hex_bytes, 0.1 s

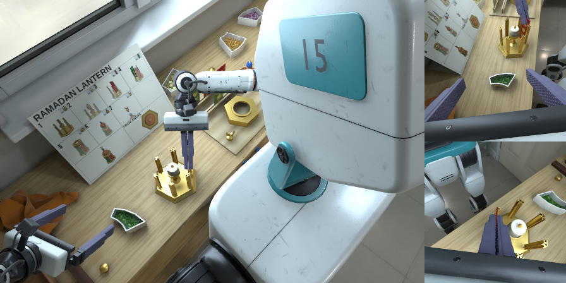R -72 847 415, 2 76 -64, -100 0 -3, 2. L -312 735 208, 25 74 62, 93 0 -37, 128. Base. Camera 978, 0 86 51, 100 0 0

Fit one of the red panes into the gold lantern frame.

800800800800800800DDE800800800800800800000800800800
